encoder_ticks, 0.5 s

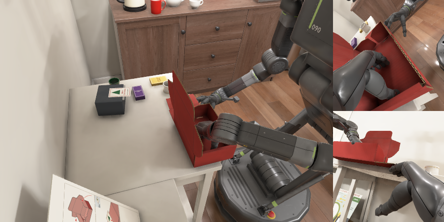R joints -6 3 13 55 134 -72 -123, 368 -168 713, 65 67 -35, 48 0 88, 96, tips 15 -12 122, 21 106 124, 4 106 125, -13 107 122, -28 105 102. L joints 44 26 -57 80 77 -65 -59, 454 58 797, 6 0 -100, 4 100 0, 72, tips 15 -3 124, 20 -90 125, 4 -91 125, -13 -93 122, -27 -91 109. Torso joints 342. Base. Camera 736 518 1444, -20 -71 -68, -96 27 0
1978,2082,2199,2676,3576,1229,651,96,15,-12,122,21,106,124,4,106,125,-13,107,122,-28,105,102,2545,2345,1400,2955,2929,1314,1378,72,15,-3,124,20,-90,125,4,-91,125,-13,-93,122,-27,-91,109,342,0,0,2048

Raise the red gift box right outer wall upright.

1936,2119,2166,2830,3549,1290,734,93,15,-7,124,21,101,126,5,100,125,-13,102,122,-28,102,103,2538,2343,1397,2944,2930,1317,1365,74,15,-2,124,21,-91,125,4,-91,125,-13,-93,122,-28,-94,107,342,0,0,2048
